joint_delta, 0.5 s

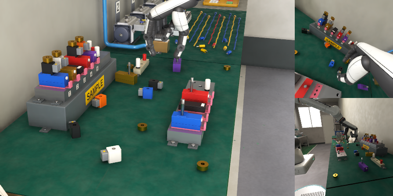R joints -2 -3 116 -12 34 -4, 608 31 151, 0 0 -100, 100 -2 0, 33, tips 21 28 176, 22 105 178, 9 62 106, -14 57 94, -30 56 85. Torso joints 396. Base. Camera 350 1157 517, 24 -88 -41, -96 -27 2

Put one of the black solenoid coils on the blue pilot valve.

R555605487597393429501t500499500i500500500m500500500r500500500l500500500 B500500500
